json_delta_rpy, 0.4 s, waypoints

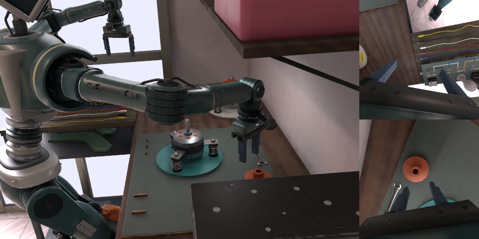R 424 -534 897, 0 -1 -100, -100 -3 0, 52. L 474 204 1083, 0 0 -100, -45 89 0, 110. Base. Camera -297 -1071 1455, 58 69 -44, 74 -67 -6

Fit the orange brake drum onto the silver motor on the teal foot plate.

{"right": {"position": {"x": 4.6, "y": -31.5, "z": -22.6}, "rotation": {"roll": -0.2, "pitch": -0.3, "yaw": 0.0}}, "left": {"position": {"x": 0.0, "y": 0.2, "z": -0.4}}, "base": {"forward": 0.0, "left": 0.1, "turn_left": 0.0}}
